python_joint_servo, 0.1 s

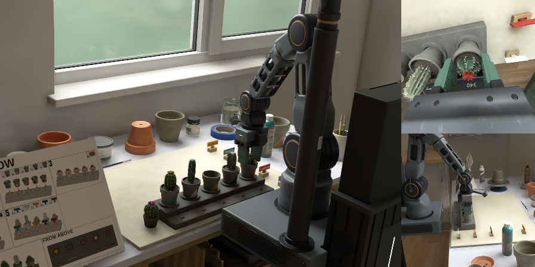R joints 13 4 141 0 35 -14, 335 -62 114, -1 0 -100, 2 -100 0, 44. Torso joints 434. Base. Camera -858 1238 846, 69 -63 -35, -65 -75 7
arm.servo_j([0.221, 0.078, 2.453, -0.003, 0.619, -0.236])
arm.gripper.move(0.044)
torso.move(0.434)
base.move(0.000, 0.000, 0.000)

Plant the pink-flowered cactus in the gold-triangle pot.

arm.servo_j([0.225, 0.043, 2.449, -0.003, 0.658, -0.239])
arm.gripper.move(0.054)
